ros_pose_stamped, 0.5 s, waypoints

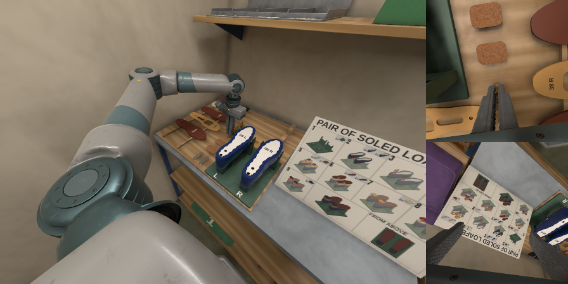R 414 -219 387, 48 26 -84, -47 88 0, 128. L 608 396 47, 0 0 -100, 0 100 0, 6. Base. Camera 115 57 541, 53 49 -69, 68 -73 0
right_pose: {position: {x: 0.4139, y: -0.2188, z: 0.3874}, orientation: {x: -0.232, y: 0.931, z: 0.069, w: 0.275}}
right_gripper: {position: 0.1280}
left_pose: {position: {x: 0.6075, y: 0.3960, z: 0.0471}, orientation: {x: 0.002, y: -1.000, z: -0.002, w: 0.000}}
left_gripper: {position: 0.0064}
base: {forward: 0.0000, left: 0.0000, turn_left: 0.000}

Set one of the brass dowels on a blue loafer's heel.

right_pose: {position: {x: 0.4141, y: -0.2186, z: 0.3873}, orientation: {x: -0.232, y: 0.931, z: 0.069, w: 0.275}}
left_pose: {position: {x: 0.5988, y: 0.3904, z: 0.0946}, orientation: {x: 0.002, y: -1.000, z: -0.002, w: 0.000}}
left_gripper: {position: 0.0002}
base: {forward: 0.0000, left: 0.0002, turn_left: 0.000}
